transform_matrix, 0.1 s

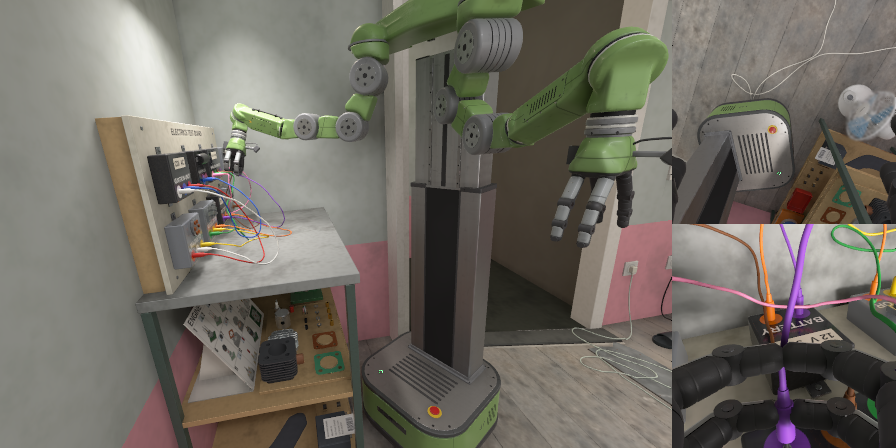R 447 -617 1073, 37 17 -91, 47 81 34, 0, tips 18 -6 131, 18 6 131, -18 10 129, -18 -10 129. L 239 479 1019, 0 -1 -100, 99 -14 0, 126, tips 18 74 147, 18 -74 147, -18 -74 147, -18 74 147. Base. Camera 876 598 1199, -58 -76 -28, -78 62 -7
right matrix: -0.800 0.475 0.367 0.447 0.560 0.811 0.171 -0.617 -0.217 0.342 -0.914 1.073; gripper: 0.000; thumb: 0.018 -0.006 0.131; index: 0.018 0.006 0.131; middle: -0.018 0.010 0.129; ring: -0.018 -0.010 0.129
left matrix: 0.142 0.990 0.001 0.239 0.990 -0.142 -0.006 0.479 -0.006 0.001 -1.000 1.019; gripper: 0.126; thumb: 0.018 0.074 0.147; index: 0.018 -0.074 0.147; middle: -0.018 -0.074 0.147; ring: -0.018 0.074 0.147
base: 0.000 0.000 0.000

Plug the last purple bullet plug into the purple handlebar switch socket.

right matrix: -0.798 0.476 0.369 0.453 0.562 0.809 0.171 -0.622 -0.218 0.344 -0.914 1.081; thumb: 0.018 0.012 0.115; index: 0.018 -0.022 0.107; middle: -0.018 -0.015 0.110; ring: -0.018 0.016 0.109
left matrix: 0.142 0.990 0.000 0.239 0.990 -0.142 -0.004 0.478 -0.004 0.000 -1.000 1.020
